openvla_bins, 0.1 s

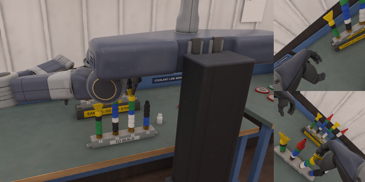R -23 1 1123, -5 91 41, -48 -38 79, 5, tips 16 35 124, 27 55 124, 7 55 125, -10 43 56, -22 42 51. L -341 41 1148, -2 92 40, 49 36 -80, 39, tips 15 -20 124, 24 -73 125, 6 -74 125, -10 -41 66, -21 -39 60. Base. Camera 1555, 2 -92 -40

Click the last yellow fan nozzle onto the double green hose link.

128 129 129 128 128 128 0 128 128 128 128 128 128 128 128 128 128 128 128 128 128 128 128 128 128 128 128 128 104 128 128 128 128 128 128 128 128 128 128 128 128 128 128 128 128 128 128
